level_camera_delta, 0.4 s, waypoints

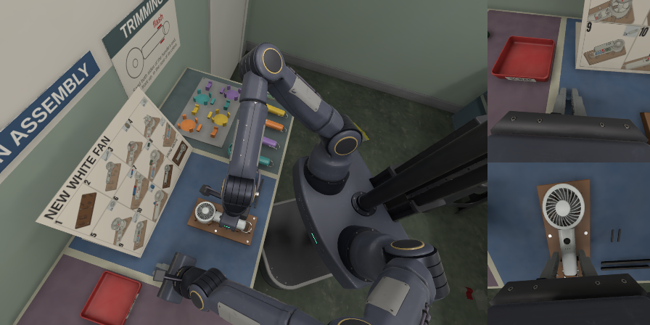R 44 716 188, -1 100 -4, 29 4 96, 38. L -158 750 41, -68 71 21, 29 0 96, 10. Base. Camera 773, 11 87 48, 99 -12 0

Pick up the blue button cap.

R492494502504500499462 L500480500500500500490 B500500500
